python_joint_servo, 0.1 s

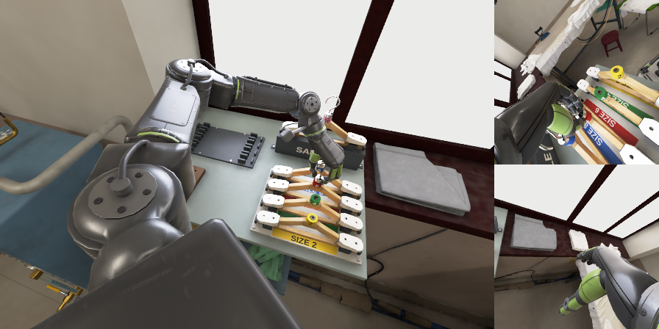R joints 94 27 -64 87 -120 97 -128, 578 -113 399, 0 0 -100, 100 0 0, 96, tips 15 -12 123, 21 106 124, 4 106 125, -13 107 122, -28 104 102. L joints 85 59 -104 85 126 -53 -69, 490 271 129, 1 -2 -100, -22 97 -2, 16, tips 15 -30 124, 24 -61 125, 6 -60 125, -10 -43 56, -22 -42 51. Torso joints 469. Base. Head 54 48. Camera 70 66 641, 39 54 -74, 81 -59 0
right.servo_j([1.636, 0.471, -1.120, 1.521, -2.094, 1.688, -2.242])
right.gripper.move(0.096)
right.move_thumb(0.015, -0.012, 0.123)
right.move_index(0.021, 0.106, 0.124)
right.move_middle(0.004, 0.106, 0.125)
right.move_ring(-0.013, 0.107, 0.122)
right.move_little(-0.028, 0.104, 0.102)
left.servo_j([1.491, 1.035, -1.807, 1.479, 2.206, -0.918, -1.210])
left.gripper.move(0.016)
left.move_thumb(0.015, -0.030, 0.124)
left.move_index(0.024, -0.061, 0.125)
left.move_middle(0.006, -0.060, 0.125)
left.move_ring(-0.010, -0.043, 0.056)
left.move_little(-0.022, -0.042, 0.051)
torso.move(0.469)
base.move(0.000, 0.000, 0.000)
head.move(0.944, 0.834)

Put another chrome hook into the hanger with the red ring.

right.servo_j([1.637, 0.470, -1.119, 1.519, -2.093, 1.688, -2.242])
left.servo_j([1.435, 0.875, -1.718, 1.223, 2.265, -1.299, -1.663])
left.gripper.move(0.001)
left.move_thumb(0.017, -0.052, 0.117)
left.move_index(0.021, -0.047, 0.120)
left.move_middle(0.005, -0.051, 0.121)
left.move_ring(-0.010, -0.044, 0.056)
